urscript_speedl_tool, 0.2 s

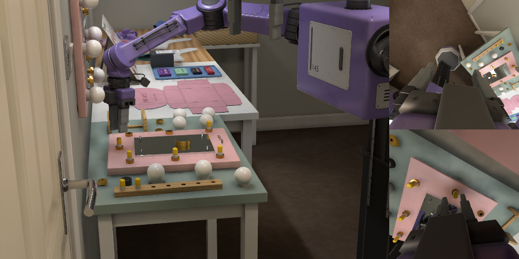R -239 565 1775, -6 100 -6, -71 0 71, 31. L 121 208 1299, 0 100 0, -73 0 68, 94. Base. Camera 662, -1 31 95, 100 2 0

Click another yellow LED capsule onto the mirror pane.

speedl(in_tool([0.036, -0.207, -0.060, 0.02, -0.03, 0.00]), a=5) # right
rq_move(170) # right
speedl(in_tool([0.000, 0.000, 0.000, 0.00, 0.00, 0.00]), a=5) # left
rq_move(0) # left
set_base([0.000, 0.000, 0.00])
